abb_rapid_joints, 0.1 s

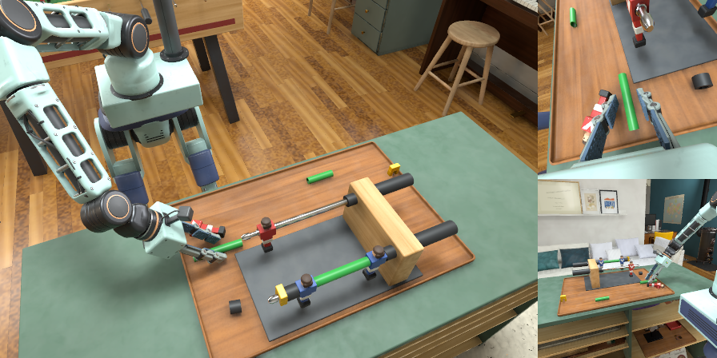R joints 38 56 34 97 12 42 67, 541 50 834, 3 60 -80, 100 -4 0, 43. Torso joints 353. Base. Camera 1017 3 1592, -61 25 -75, 39 92 -2
MoveAbsJ [38.1,56.4,34.2,97.0,12.4,41.6,67.2], vmax, fine, tool0;
g_MoveTo 42.9;
Set_torso [353.5];
Set_base [0.0,0.0,0.0];

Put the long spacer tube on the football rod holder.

MoveAbsJ [37.8,56.7,34.1,97.0,12.5,41.2,67.2], vmax, fine, tool0;
g_MoveTo 10.9;
Set_base [-0.1,0.2,0.0];
